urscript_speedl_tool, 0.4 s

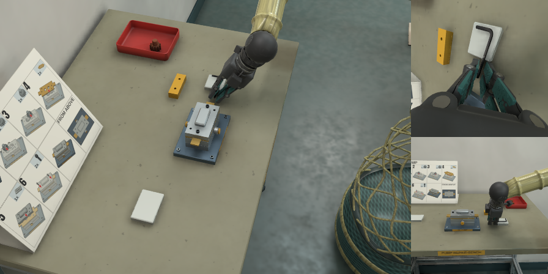R 40 1101 1117, -48 86 13, 83 50 -24, 14. Camera 1132, 0 76 65, 100 0 0

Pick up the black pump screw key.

speedl(in_tool([0.000, 0.001, 0.011, 0.00, 0.00, 0.00]), a=5)
rq_move(223)
